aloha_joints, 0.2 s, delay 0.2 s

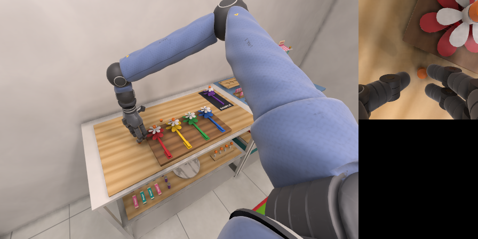R joints 108 27 -118 109 -67 8 -33, 719 -95 59, 1 -1 -100, -92 -39 -1, 21, tips 0 -23 177, 15 21 178, -15 21 179. Torso joints 633. Base. Head -28 41. Camera 132 -44 660, 66 -35 -66, -47 -89 0
[1.885, 0.470, -2.065, 1.903, -1.161, 0.138, -0.580, 0.14, 0.000, -0.023, 0.177, 0.015, 0.021, 0.178, -0.015, 0.021, 0.179, 0.633, 0.000, 0.000, 0.000, -0.484, 0.718]

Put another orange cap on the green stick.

[1.874, 0.473, -2.065, 1.905, -1.156, 0.122, -0.559, 0.14, 0.000, -0.023, 0.177, 0.015, 0.021, 0.178, -0.015, 0.021, 0.178, 0.632, 0.000, 0.000, 0.000, -0.483, 0.718]
